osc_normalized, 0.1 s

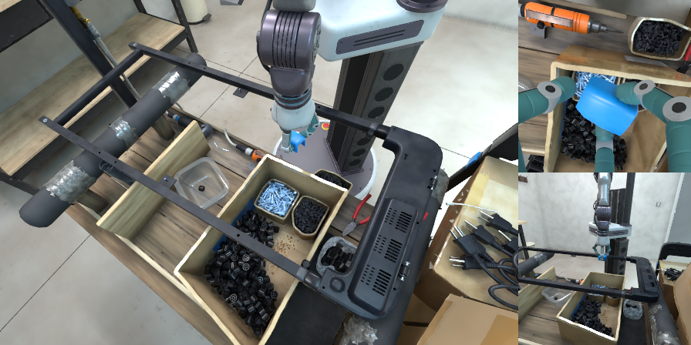R 233 305 236, -5 -9 -99, -45 89 -6, 33, tips 0 -30 118, 14 8 121, -20 12 123. Camera 318 612 659, 0 -50 -87, -97 19 -11

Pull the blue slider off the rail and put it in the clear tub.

[0.137, -0.043, -0.013, 0.024, -0.008, -0.073, 0.43, 0.000, 0.000, 0.000, 0.000, 0.000, 0.000, 0.000, 0.000, 0.000]
